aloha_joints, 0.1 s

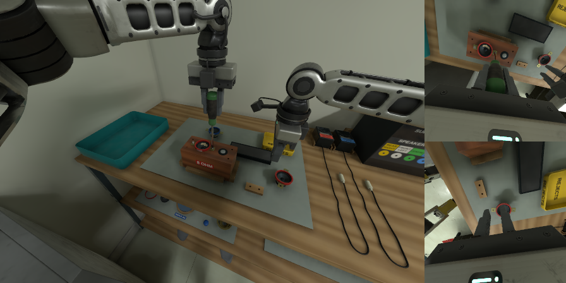R joints 95 47 -89 108 94 -94 -8, 425 -185 995, 0 -1 -100, 94 -35 1, 22. L joints 114 6 -102 64 -64 92 38, 499 3 1100, 1 -1 -100, -31 -95 1, 29. Torso joints 412. Base. Head 0 40. Camera 124 1 1294, 77 1 -64, 1 -100 0
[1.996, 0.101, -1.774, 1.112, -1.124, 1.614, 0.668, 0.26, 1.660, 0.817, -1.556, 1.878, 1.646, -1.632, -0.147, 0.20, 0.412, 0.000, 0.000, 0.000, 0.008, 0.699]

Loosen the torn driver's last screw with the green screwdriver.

[2.012, 0.091, -1.828, 1.104, -1.074, 1.587, 1.181, 0.00, 1.660, 0.816, -1.556, 1.875, 1.646, -1.633, -0.149, 0.20, 0.411, 0.000, 0.000, 0.000, 0.008, 0.699]
